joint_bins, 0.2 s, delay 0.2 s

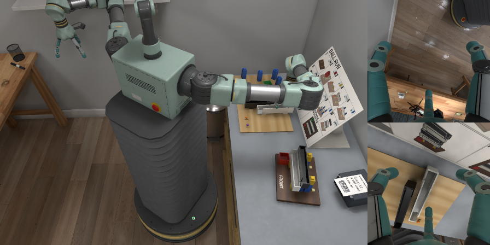R joints 85 65 -102 98 -124 87 -17, 473 -427 87, 5 -6 -100, -90 -44 -2, 114, tips 0 -69 147, 55 32 146, -54 31 147. L joints 100 41 72 115 -61 -120 -28, 49 608 280, 0 0 -100, 0 -100 0, 142, tips 0 82 147, 71 -41 147, -71 -41 147. Torso joints 421. Base. Camera -608 -653 1170, 49 42 -77, 58 -81 -7

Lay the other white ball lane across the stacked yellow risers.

128 129 128 128 129 128 124 156 128 134 128 124 125 128 132 125 128 128 128 128 128 128 128 128 255 128 128 128 128 128 128 128 128 128 128 128 128 128
